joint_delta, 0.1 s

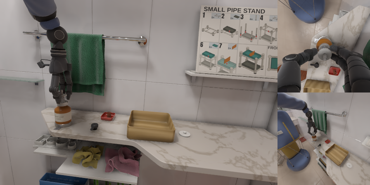R joints 125 -1 -96 115 -68 28 125, 474 235 137, 0 0 -100, 10 100 0, 37, tips 0 -31 176, 15 28 178, -15 31 178. Torso joints 446. Camera 702 -460 345, 17 95 -25, 98 -16 7

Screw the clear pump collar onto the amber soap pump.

R500500500500500500499507t500498500i500507499m500502500
